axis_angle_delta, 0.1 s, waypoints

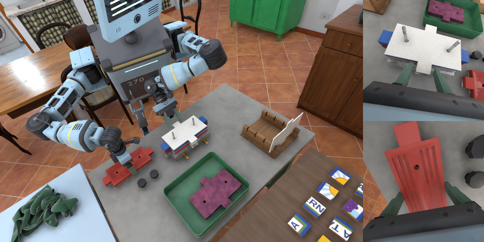R 490 -236 27, 1 0 -100, 97 25 1, 100. L 415 44 89, 62 16 -77, 25 -97 0, 52. Base. Camera 1068 -92 810, -66 17 -73, 39 91 -14

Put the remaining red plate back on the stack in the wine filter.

right position: 0.0 0.0 2.4; rotation: 0.53 0.73 0.44 0.4; gripper: 9.0
left position: -1.2 -0.1 1.6; rotation: -0.30 -0.94 -0.18 0.4
base: 0.0 0.0 0.0
